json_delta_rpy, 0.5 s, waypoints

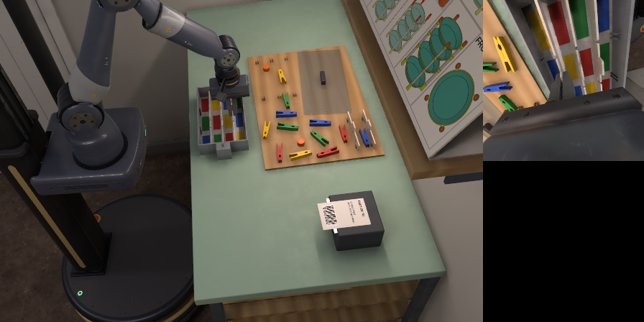R 453 108 885, 0 0 -100, -100 -5 0, 2. Base. Camera 542 -936 1922, -5 63 -77, 100 -2 -8

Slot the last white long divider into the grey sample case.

{"arm": {"position": {"x": -0.1, "y": -0.2, "z": -12.0}, "rotation": {"roll": 0.0, "pitch": 0.0, "yaw": 0.1}, "grip": 0.00}}
